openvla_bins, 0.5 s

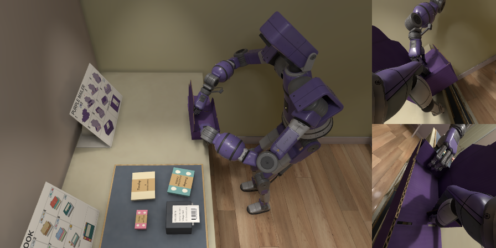R 66 -68 1672, -31 54 78, -36 70 -62, 0, tips 15 38 124, 17 49 124, 5 50 124, -12 50 121. L 115 74 1525, -3 56 83, 9 82 -56, 69, tips 15 -5 124, 21 -89 126, 4 -89 125, -13 -88 122. Base. Camera 2048, 1 -67 -74

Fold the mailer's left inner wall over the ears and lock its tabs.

129 125 121 127 127 128 0 128 128 128 128 128 128 128 128 128 128 128 128 128 128 128 128 128 128 180 128 128 128 128 129 127 128 129 128 129 127 128 128 128 128
